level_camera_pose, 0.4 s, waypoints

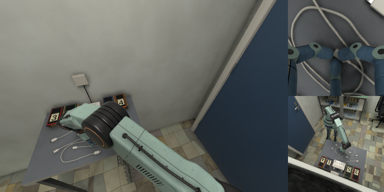R -294 707 330, 30 95 10, -91 31 -28, 9, tips 0 -14 133, 11 6 131, -11 5 131. Base. Camera 713, 0 70 71, 100 0 0
R427677333530595510409531472009t500500500i500500500m500500500 B500500500

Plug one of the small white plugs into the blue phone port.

R426677333530595510409531472027t500495500i510507504m492507503
